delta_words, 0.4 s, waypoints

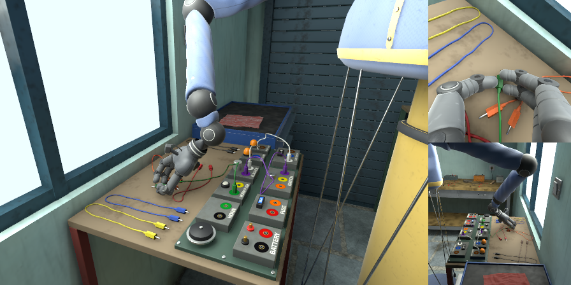R -183 440 745, -69 72 7, -16 -25 96, 6, tips 0 -15 159, 15 9 160, -15 17 160. Base. Camera 453, 0 36 93, 100 -1 0

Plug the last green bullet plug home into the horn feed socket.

R down 3 near 1 tipaway 0 close 6t500521485i500484489m500480489 B500500500
